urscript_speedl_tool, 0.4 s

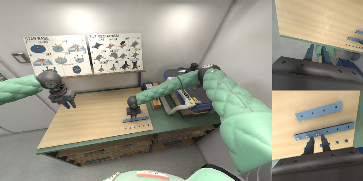R -19 722 424, 0 100 0, 99 0 16, 24. L -412 474 351, 0 100 0, 99 0 16, 26. Base. Head -6 43. Camera 1533, 0 69 73, 100 0 0

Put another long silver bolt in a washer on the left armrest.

speedl(in_tool([0.003, 0.001, 0.057, 0.00, 0.00, 0.00]), a=5) # right
rq_move(200) # right
speedl(in_tool([0.000, 0.000, 0.000, 0.00, 0.00, 0.00]), a=5) # left
rq_move(195) # left
set_base([0.000, 0.000, 0.000])
set_head([0.00, 0.00])
